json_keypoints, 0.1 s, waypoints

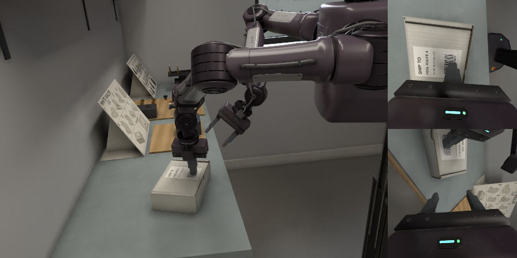R 446 -157 1012, 68 0 -73, 73 -1 68, 70. L 511 -34 938, 0 -17 -99, -100 2 0, 0. Base. Camera 267 874 1476, 23 -90 -38, -97 -21 -8
{"right": {"points": [364.7, -156.7, 1099.7, 413.3, -156.8, 981.2, 479.1, -157.3, 1042.0]}, "left": {"points": [511.4, -13.5, 1056.6, 501.1, -33.9, 938.4, 521.1, -34.2, 938.4]}, "base": [0.0, 0.0, 0.000]}

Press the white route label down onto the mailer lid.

{"right": {"points": [365.1, -155.6, 1098.9, 414.7, -156.0, 980.8, 480.0, -156.3, 1042.2]}, "left": {"points": [511.3, -13.8, 1052.6, 500.4, -34.4, 934.4, 521.3, -34.7, 934.4]}}
